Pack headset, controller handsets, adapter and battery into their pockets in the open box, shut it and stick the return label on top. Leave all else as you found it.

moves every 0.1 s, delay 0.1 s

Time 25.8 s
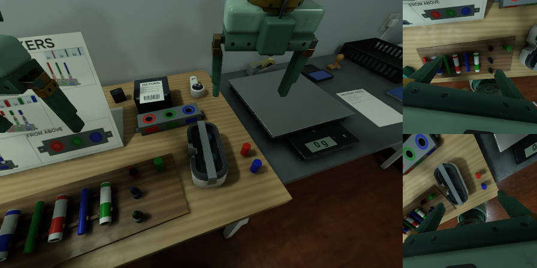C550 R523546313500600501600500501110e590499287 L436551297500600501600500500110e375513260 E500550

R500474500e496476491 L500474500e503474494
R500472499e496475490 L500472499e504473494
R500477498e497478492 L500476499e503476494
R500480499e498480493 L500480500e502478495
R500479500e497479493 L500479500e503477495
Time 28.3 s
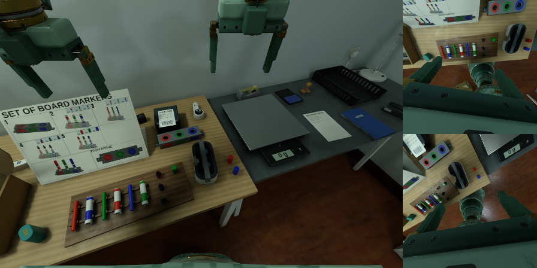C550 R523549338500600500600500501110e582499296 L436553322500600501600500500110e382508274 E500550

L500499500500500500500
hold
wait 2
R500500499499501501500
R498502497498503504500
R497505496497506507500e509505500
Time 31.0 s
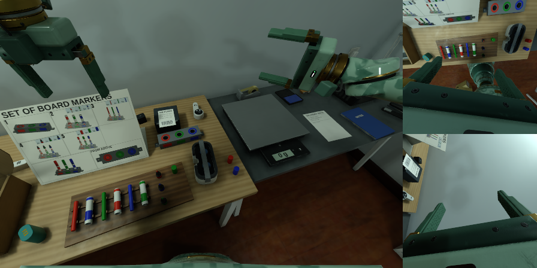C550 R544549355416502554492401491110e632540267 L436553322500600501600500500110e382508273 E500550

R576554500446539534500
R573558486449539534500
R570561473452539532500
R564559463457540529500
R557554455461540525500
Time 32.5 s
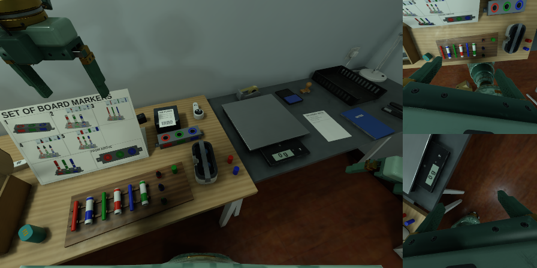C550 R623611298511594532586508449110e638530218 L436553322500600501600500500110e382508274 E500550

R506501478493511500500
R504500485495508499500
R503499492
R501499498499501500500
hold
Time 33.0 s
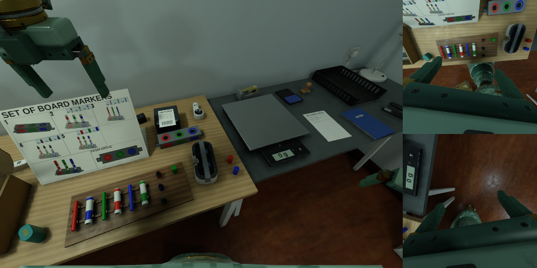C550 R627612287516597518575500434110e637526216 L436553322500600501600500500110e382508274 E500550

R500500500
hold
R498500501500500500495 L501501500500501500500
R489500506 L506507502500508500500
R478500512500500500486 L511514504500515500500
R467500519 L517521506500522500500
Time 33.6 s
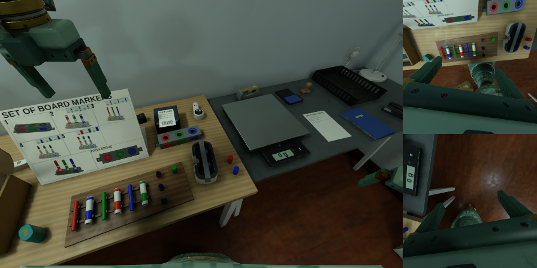C550 R625612289516597518575500434110e638527217 L437554322500600501600500495110e383509275 E500550

R459500523500500500478 L522525507500528500500
R456500525 L523527507500530500500
R455500525500500500490 L523528507500530500500
R455500524 L523527507500530500500
R455499525500500500491 L523527507500530500500
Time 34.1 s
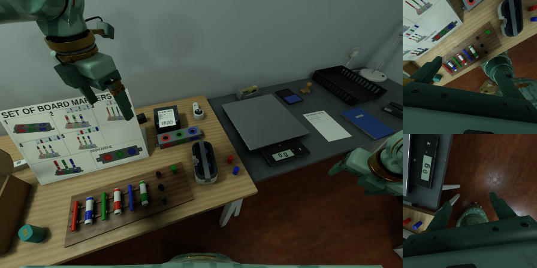C550 R604612300516597518575500434079e640540237 L448568326500600501585501447110e388517285 E500550

R455499525 L524528507500531499500
R456500525501500500491 L524528507500531499500
R457500524 L523527507500530500500
R459500522500500500496 L523527507501529500500
R466499518 L524528507501530499500
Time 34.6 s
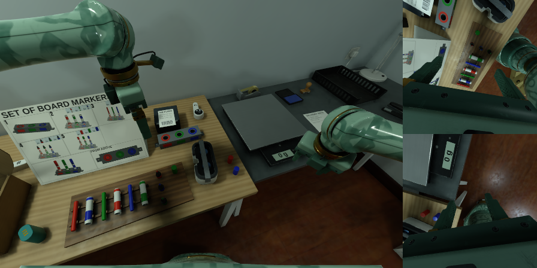C550 R580612314517597518575500433061e631556263 L461583330500600500542500409110e397529296 E500550

R476499512 L523527507500530499500
R488500506 L523527507500530500500
R497500501 L524527507501531500500
L524527507501530499500
L523527508500530499500
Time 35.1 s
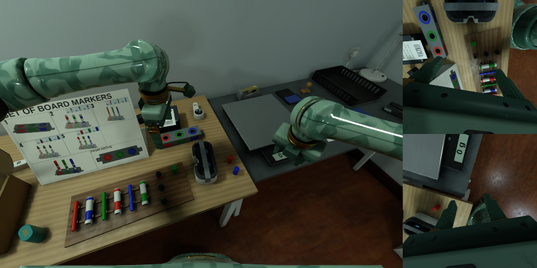C550 R569612320517597518575500433057e623560275 L474598334500600500486500401110e409543303 E500550

L523528508500530500500
L523527508501530500500
L523527507501531500500
L523527507501530499500
L524527508501530499500
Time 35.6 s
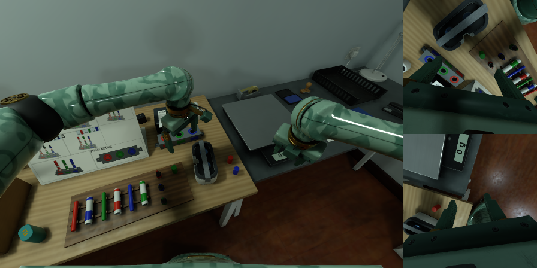C550 R569612320516597518575500433057e624560275 L487613338500600499435499424110e422557306 E500550

L523527508501530500500
L523527508501530500500
L522525507501528500500
L518520506501523499500
L512514505501517499500
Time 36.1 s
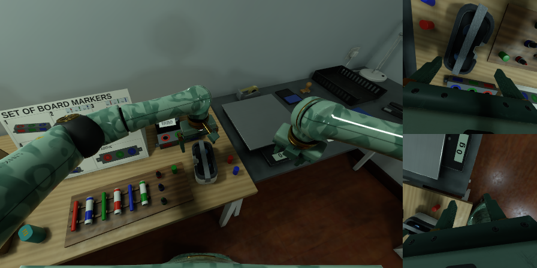C550 R569612320516597518575500434057e624560275 L500628342500600499404499471110e438568305 E500550

L505507503501509500500
L501501501
hold
hold
hold
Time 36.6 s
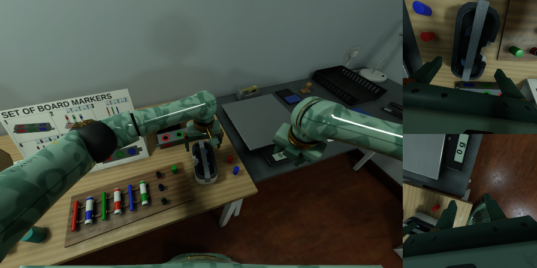C550 R569612320516597518575500434057e624560275 L503632343500600500401500486110e443570304 E500550

L500502500
L500512501500499500500
L501523502
L501530502
L500532501
L500530500
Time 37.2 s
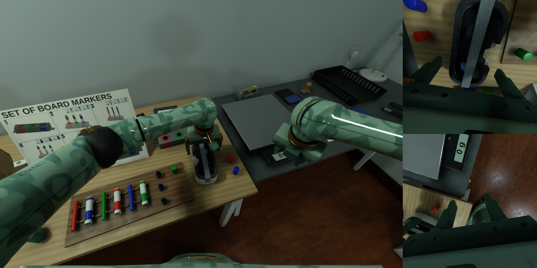C550 R569612320516597518575500434057e624560275 L503641344500600499401500485110e446574302 E500550

L500526500
L500514500
hold
hold
L500499500500499500460
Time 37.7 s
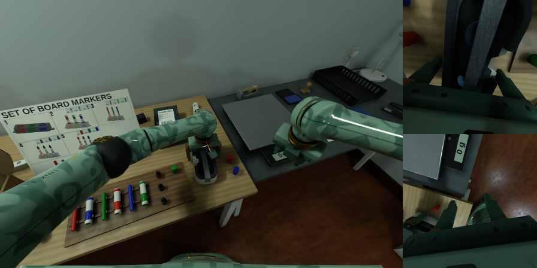C550 R569612320516597518575500434057e624560275 L503652344500600499401500485110e450579299 E500550

L500500500500499500460
L500500500500500500460
L500499499501500499490
L500499499501500499490
L500500499500500500490
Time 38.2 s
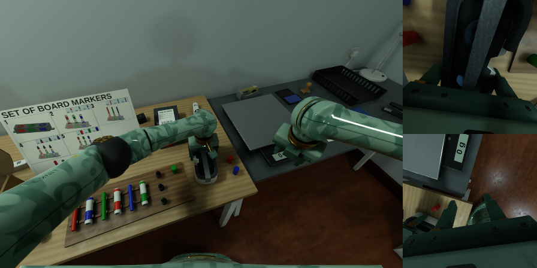C550 R569612320516597518575500434057e624560275 L503652344500600500401500485088e449579299 E500550

L500500500
hold
hold
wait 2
R509502506 L500486500
R519506513 L500472500
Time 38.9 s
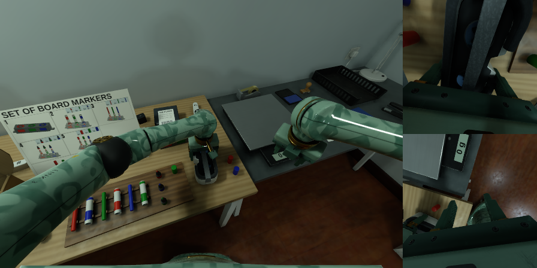C550 R569612320516597518575500434057e624560275 L503652344500600500401500485088e450579299 E500550

R529509520 L500458500
R536511524 L499451498
R539512526 L491454494499496500500
R540513527 L480463489499491500500
R540513527 L467472482499485500500
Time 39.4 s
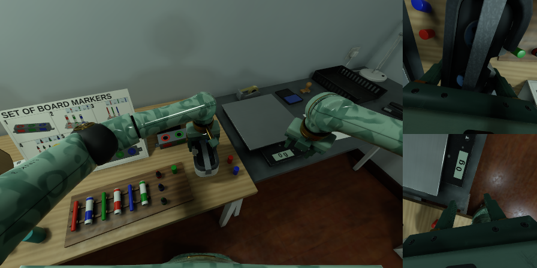C550 R585617331516597517575500433057e627561270 L502632343500600500402500482088e441571303 E500550

R540512527 L458478477499480500500
R540511527 L453482474499478500500
R540512527 L452485473499477501500
R539513527501499500500 L451487473498477501500
R540512528 L450488472498477500500
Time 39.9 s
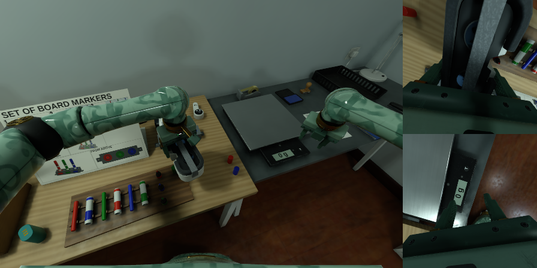C550 R607625346516597517575500433057e626563270 L481621332501600501414501449088e414565301 E500550

R539512527 L451489472499477500500
R537511526 L451490472499476501500
R531509521 L451490473499476501500
R522506515 L453490474499478500500
R512503508 L460491477499481500500
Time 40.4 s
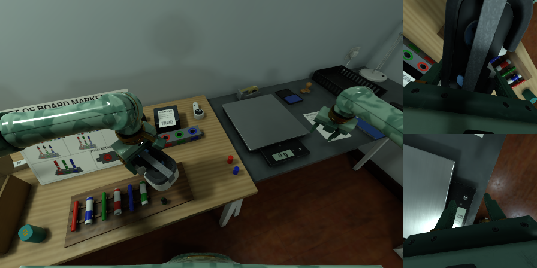C550 R627631360515597518575500434057e619566278 L454615318500600501443501418088e388558287 E500550

L471493483499486500500
L484496491499492500500
hold
hold
hold
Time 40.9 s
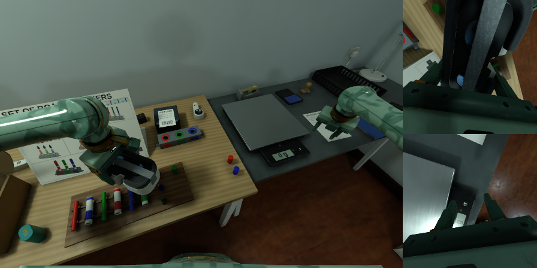C550 R630632362516597518575500434057e617566281 L441613311500600500462500407088e378554276 E500550

R500499500 L500498499
hold
L500498499
L500498499
hold
L500498499
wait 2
B500500502
B501498510
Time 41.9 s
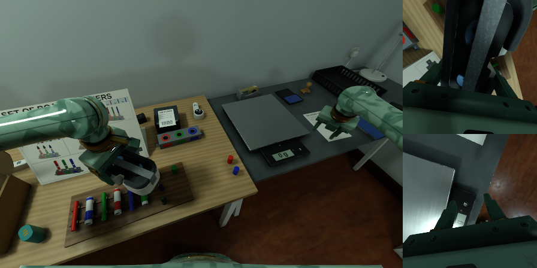C550 R630632362516597518575500434057e617566281 L441613310500600500462500407088e378553276 E500550

B501496521
B502495532
B503494541
B503492550
B504490559
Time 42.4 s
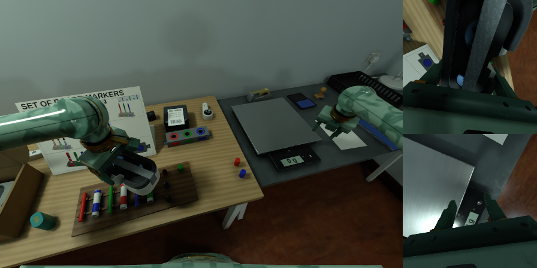C550 R630632362516597518575500434057e616566281 L441613310500600500462500407088e377553276 E500550

B505490565
B505489571
B505488576
B505488578
B505488579
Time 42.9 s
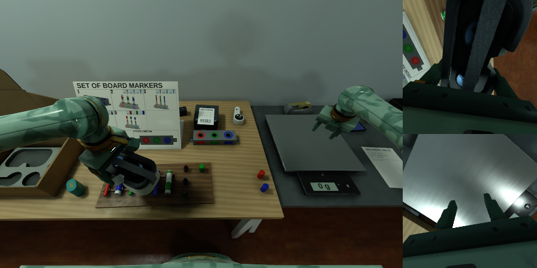C550 R630632362516597518575500434057e617566281 L441613310500600500462500407088e378553276 E500550

B505487578
B506487576
B505488573
B505490568
B504491562
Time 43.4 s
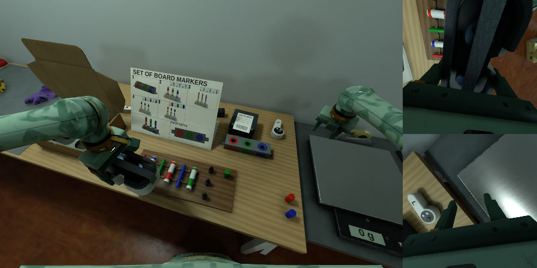C550 R630632362516597518575500434057e616566281 L441613310500600500462500407088e377553276 E500550

B504491555
B503492547
B502494536
B501496526
B501498516
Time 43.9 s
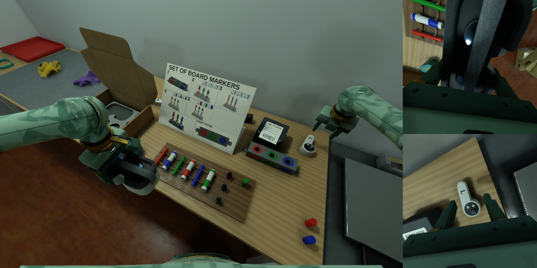C550 R630632362516597518575500434057e616566281 L441613310500600500462500407088e377553276 E500550

hold
hold
hold
hold
hold
